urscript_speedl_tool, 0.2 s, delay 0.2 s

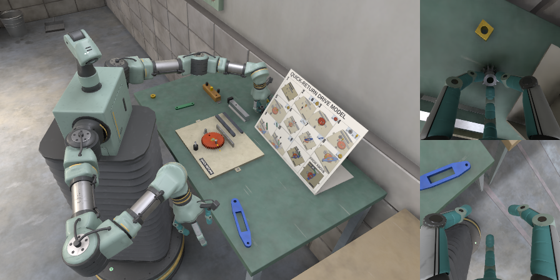R -42 922 531, 29 94 -16, -64 7 -77, 75, tips 0 -46 147, 39 23 146, -39 22 146. L 254 1041 1299, 17 98 13, 97 -14 -19, 24, tips 0 20 146, 17 -10 146, -19 -10 147. Base. Camera 1057, -1 70 72, 100 1 0

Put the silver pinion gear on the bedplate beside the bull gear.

speedl(in_tool([0.000, 0.000, 0.000, 0.00, 0.00, 0.00]), a=5) # right
rq_move(120) # right
set_thumb([0.000, 0.000, 0.000]) # right
set_index([0.000, 0.000, 0.000]) # right
set_middle([0.000, 0.000, 0.000]) # right
speedl(in_tool([0.006, 0.004, -0.033, 0.00, 0.00, 0.00]), a=5) # left
rq_move(238) # left
set_thumb([0.000, 0.000, 0.000]) # left
set_index([0.000, 0.000, 0.000]) # left
set_middle([0.000, 0.000, 0.000]) # left
set_base([0.000, 0.000, 0.00])
